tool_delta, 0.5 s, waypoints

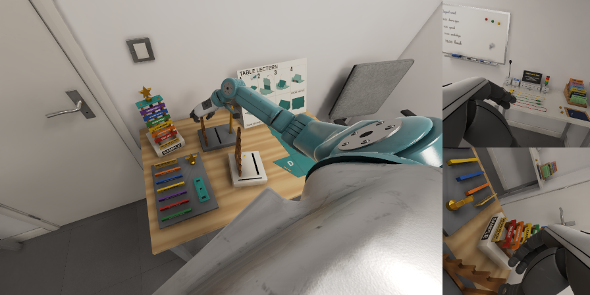R -82 507 580, -14 88 46, -96 -1 -29, 28, tips 15 25 124, 21 68 126, 4 68 125. L -593 134 -140, -61 64 46, 63 4 77, 96, tips 15 12 123, 21 -106 124, 4 -106 125. Base. Head -42 51. Camera 1479, 0 77 63, 100 0 0

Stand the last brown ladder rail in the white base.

R500500512501499501495t500504500i500497500m500499500 L500500501500500500500 B500500500
